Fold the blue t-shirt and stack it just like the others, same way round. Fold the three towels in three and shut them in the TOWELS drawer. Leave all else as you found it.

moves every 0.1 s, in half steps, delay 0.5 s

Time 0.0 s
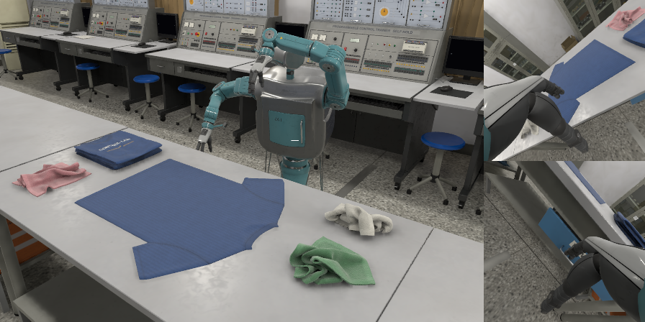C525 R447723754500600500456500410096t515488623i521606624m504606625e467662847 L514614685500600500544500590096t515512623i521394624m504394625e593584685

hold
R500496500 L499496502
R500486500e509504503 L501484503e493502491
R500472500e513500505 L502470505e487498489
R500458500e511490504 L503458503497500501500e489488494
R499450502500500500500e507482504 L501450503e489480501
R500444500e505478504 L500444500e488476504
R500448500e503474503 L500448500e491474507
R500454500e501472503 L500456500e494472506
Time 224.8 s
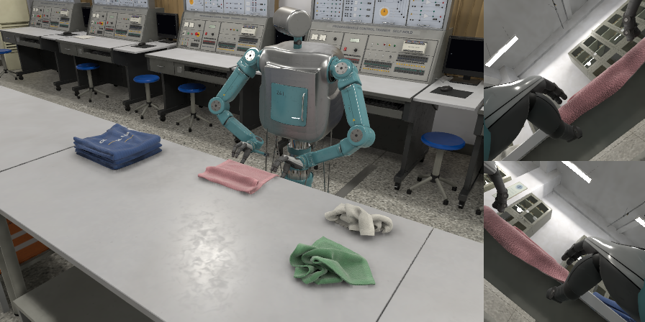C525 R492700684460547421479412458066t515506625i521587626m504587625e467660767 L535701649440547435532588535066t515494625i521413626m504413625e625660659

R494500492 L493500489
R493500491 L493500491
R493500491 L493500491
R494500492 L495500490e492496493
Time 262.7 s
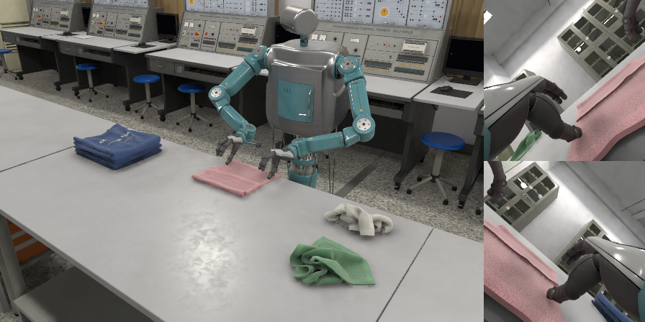C525 R478686661458564436465423446065t515507624i521587625m504587625e468646761 L523686626449565443543576548065t515492624i521413626m504413625e628652663

R506502506t500497500 L507504509
R506504506t500496500 L507504509t500507500
R506504506 L507504509t500508500
R506502508t500495500 L507506509t500509499
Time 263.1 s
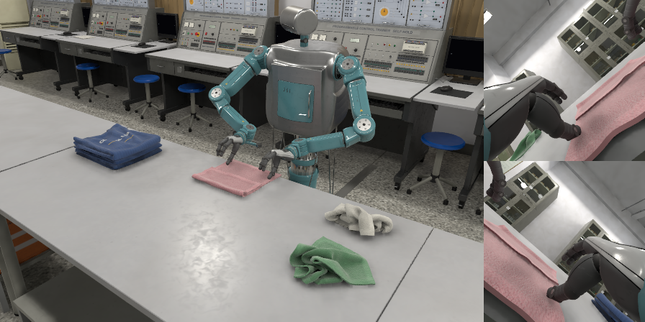C525 R479686662458564436465424446064t516508624i521587625m504587625e468646761 L523686628449565443543576548063t515490625i521413626m504413625e628653663

R506502506 L507506509
R506504506t499494499 L507506509t500510499
hold
Rt499493499 Lt500511499
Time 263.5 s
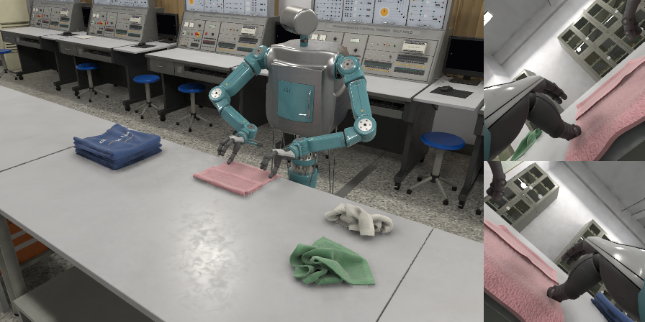C525 R480686663458564436465423446064t516509625i521587625m504587625e469647762 L525686629449564443542577548063t515491625i521413626m504413625e630653664

hold
Rt500492500 Lt500512499
hold
R500502500t500492500 L502504501
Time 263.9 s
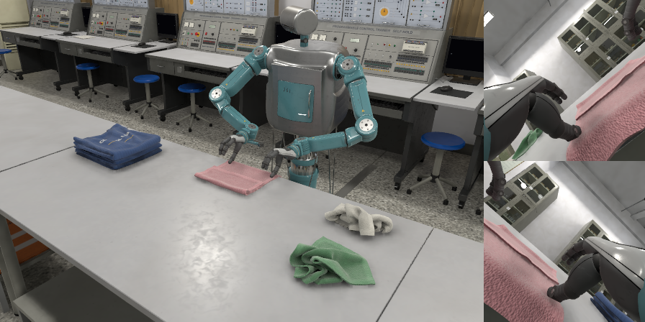C525 R481686664458564436465423446064t515508624i521587625m504587625e469648763 L526686631449564443542577548064t515491624i521413626m504413625e631653664

R500498500498500499500t500492500 L502502501498500499500t500512500
R500494500 L502498501497500501500
R500492500497500501500 L504496501t500511499
R500492500 L504496499497502501500
R501492503497500501500 L504494499t500507499
R503492503497500501500t500498499 L506494502497500501500t499504499
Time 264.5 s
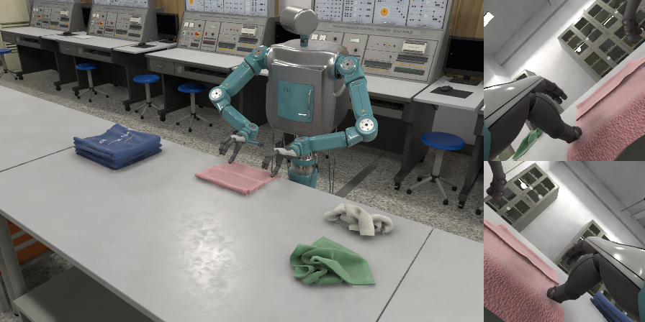C525 R481686665458564435465423446067t515506625i521587625m504587625e468647763 L526686631449564442542577548067t516494625i521413626m504413625e631653664

R503494503497500503500t500502500 L505496504497500503500t499502499
R506494508495500502500t500505500 L507496509495500502500t499500500
R511496518495500502500 L513496517494500504500t499498500
R518496527494500504500t500504500 L518496527494500504500t499495501
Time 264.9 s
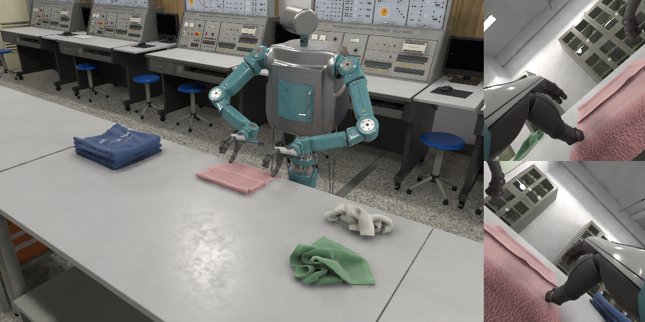C525 R481684665458563435466422447071t515501624i521587625m504587625e468647764 L527684631448563442542578546072t516500624i521413626m504413625e632653664

R524498534492500504500e502508511 L524496536494500506500t500494501
R527502539492500506500 L527502539494500506500
R528508541492500506500 L529506540494500506500t500497500e519506513
R527514539492500506500 L527514539494500506500t500498500
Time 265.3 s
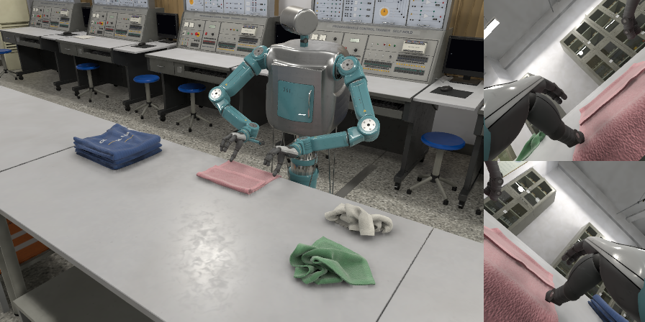C525 R483683668457560432467420450068t515505624i521587625m504587625e468648765 L529683633446559440540581544072t515500624i521412626m504413625e634653665

R524522534492500506500 L524522534491500507500
R521532526492500506500 L518532527492500506500
R513540517494500504500 L511540517494500504500
R504542508495502502500 L506544506496500505500
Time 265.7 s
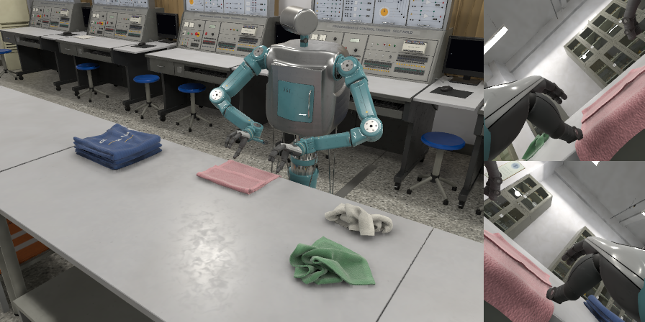C525 R488683675455555429470416454066t515506624i521587625m504587625e469651768 L534683641444555438537584541067t515495625i521412626m504413625e639655668

R500542500e520514490 L502544501
R496538492497500501500 L494538494
R487532483 L487530483500500500500
R483522475 L483520475
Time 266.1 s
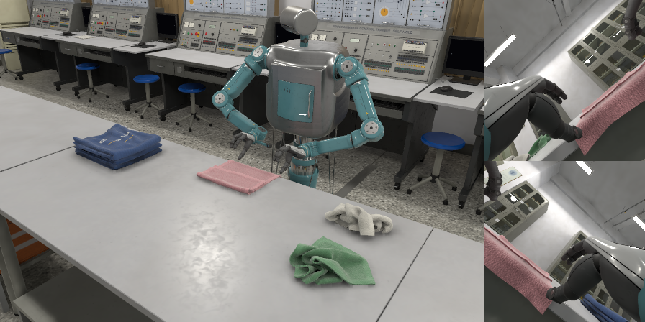C525 R492690681453548426474412459066t515506624i521587625m504587625e473655770 L538690646442548435533588536066t515494625i521412626m504413625e640658672

R480508472 L481508470
R483498475 L483500475
R487496483 L489496483
R494494492 L494494492
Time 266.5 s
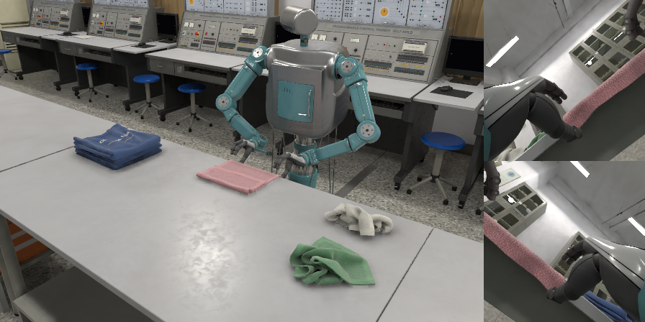C525 R491697678452547426474411461066t515506624i521587625m504587625e477658768 L536698644441547434532588535066t515494625i521412626m504413625e636661674

R497490497 L497488497
R500486500 L500486500
R501486503 L502486501
R501486503 L503488503e503492492
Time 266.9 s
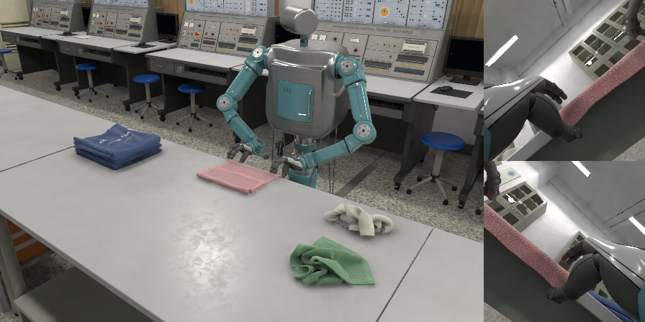C525 R488697674452547426474412461066t515506624i521587625m504587625e478658766 L534698640441547435532588535066t515494625i521412626m504413625e632661673

R503486503 L503488503e503494492
R504486506 L502486505
R504488506 L504486506
R502488505 L504488506
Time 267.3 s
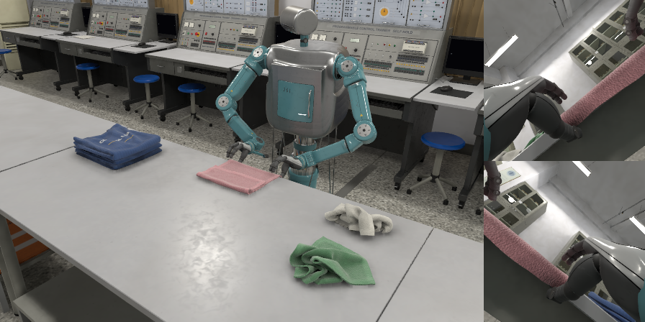C525 R488695674452547426474412461066t515506624i521587625m504587625e477657766 L533695640441547435532588535066t515494625i521412626m504413625e633660673

R502490505 L503490503
R501492503 L501492503
R502494501
R500496500 L500498500
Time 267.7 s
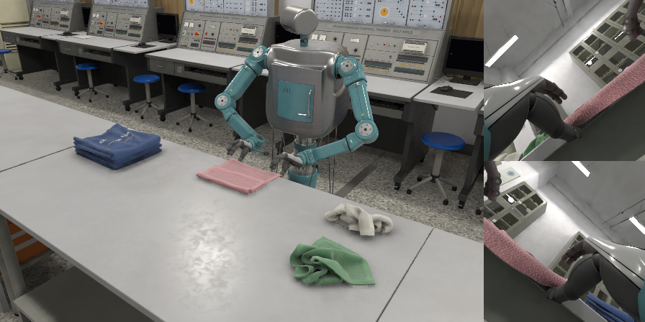C525 R488692675452547426474412461066t515506624i521587625m504587625e475656767 L534692640441547435532588535066t515494625i521412626m504413625e635659671

R499498497e496494494
L499498497
R499500497 L497498497
R497500497 L497498497
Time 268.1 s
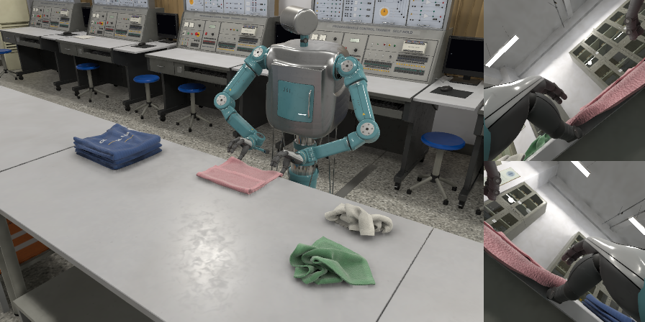C525 R489690675452547426474412461066t515506624i521587625m504587625e474656768 L534691641441547435532588535066t515494625i521412626m504413625e636659671

R497498497 L497498497
R497498497
R499500497 L499500497
hold
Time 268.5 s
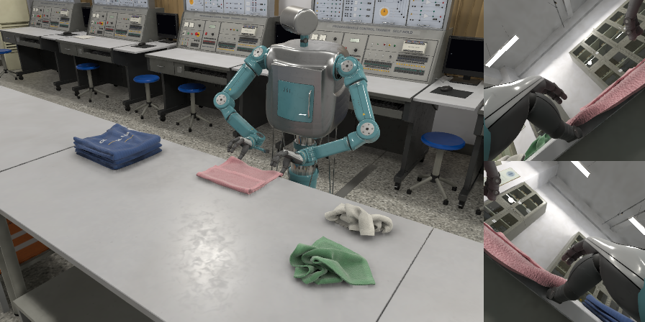C525 R489690675452547426474412461066t515506624i521587625m504587625e474655767 L534690641441547435532588535066t515494625i521412626m504413625e636658671

hold
hold
R503500503 L503500503
R504500506 L504500506
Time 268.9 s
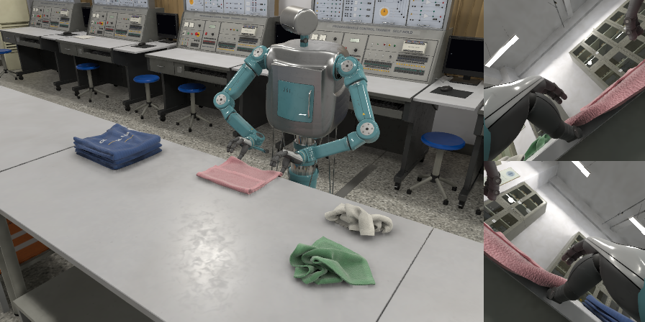C525 R488690674452547426474412461066t515506624i521587625m504587625e474655767 L534690640441547435532588535066t515494625i521412626m504413625e635658671

R504500508 L506500508
R506498508 L506500508
R507498511 L507498509
R507498511 L507496509
R506496508 L506496508
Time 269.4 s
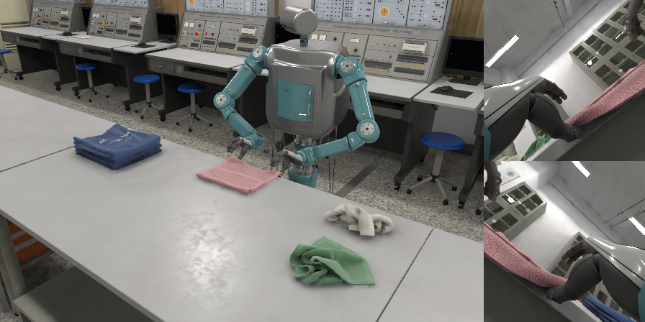C525 R489690675452547426474412461066t515506624i521587625m504587625e474655767 L534690641441547435532588535066t515494625i521412626m504413625e636658671

R504496508 L504496508
R502498505 L502498505
hold
hold
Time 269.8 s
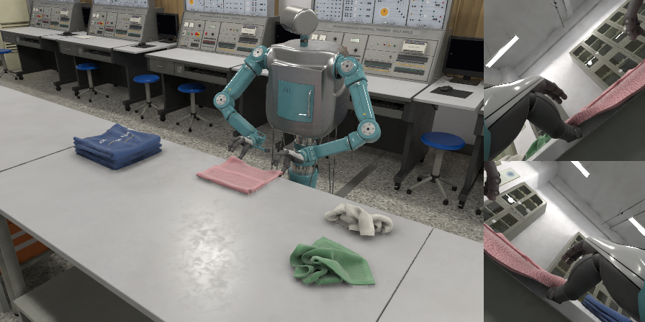C525 R490689677452547426474412461066t515506624i521587625m504587625e474655768 L536690643441547434532588535066t515494625i521412626m504413625e637658671

hold
R502500501t500506500i500495500m500494500 Lt500496500i500504500m500506500
R503500503t500512500i500489500m500489500 L501500503t500490500i500509500m500511500
R502500505t500512500i500488500m500488500 Lt500489500i500510500m500512500
